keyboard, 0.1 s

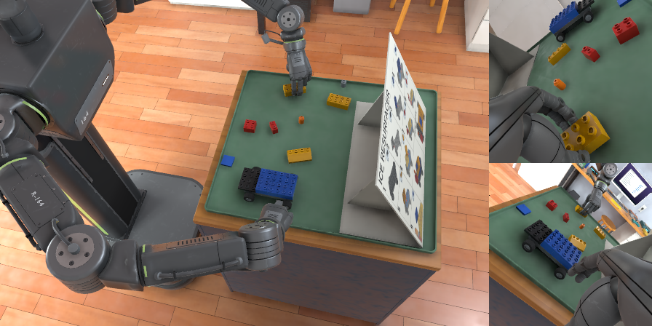R -23 837 335, 0 100 0, 27 0 96, 76, tips 12 -5 104, 20 84 105, 5 83 105, -9 34 55, -18 32 50. L 61 933 828, 0 100 0, -18 0 98, 27, tips 12 -19 104, 20 -58 105, 6 -58 105, -8 -34 52, -17 -33 47. Base. Camera 958, -8 85 52, 100 10 0

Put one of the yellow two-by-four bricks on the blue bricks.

R> x1 L> r6 x15
